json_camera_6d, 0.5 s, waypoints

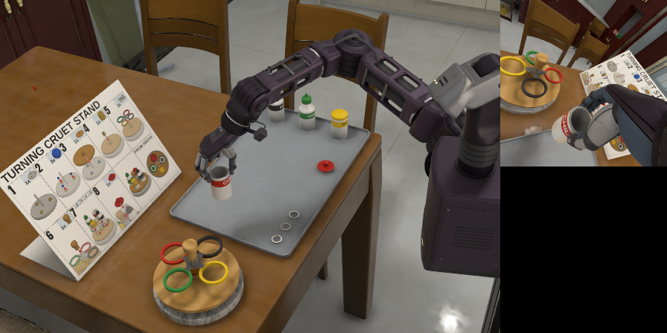R -70 15 1413, 9 76 64, -96 23 -14, 39, tips 13 13 105, 20 65 105, 5 64 105, -8 36 47, -18 35 43. Base. Camera 1901, -9 -76 -65
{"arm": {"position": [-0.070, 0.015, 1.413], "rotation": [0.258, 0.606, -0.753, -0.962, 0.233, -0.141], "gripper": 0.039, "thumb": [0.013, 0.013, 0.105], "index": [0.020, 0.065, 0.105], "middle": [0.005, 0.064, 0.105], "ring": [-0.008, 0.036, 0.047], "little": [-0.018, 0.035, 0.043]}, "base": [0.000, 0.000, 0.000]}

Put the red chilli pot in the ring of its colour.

{"arm": {"position": [-0.173, 0.106, 1.324], "rotation": [0.355, 0.585, -0.730, -0.931, 0.292, -0.218], "gripper": 0.024, "thumb": [0.014, 0.028, 0.102], "index": [0.019, 0.056, 0.104], "middle": [0.005, 0.058, 0.104], "ring": [-0.008, 0.036, 0.047], "little": [-0.018, 0.035, 0.043]}, "base": [0.000, 0.000, 0.000]}
